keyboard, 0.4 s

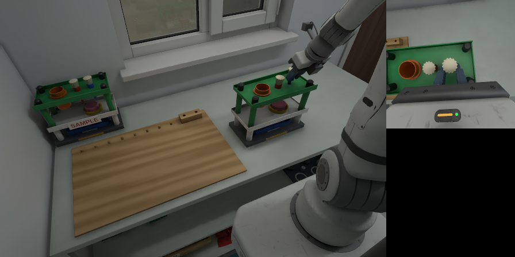R 331 448 721, -17 88 44, 93 0 37, 22. Base. Camera 674, -3 69 72, 100 5 0

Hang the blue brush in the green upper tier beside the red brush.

> f10 s1 x10
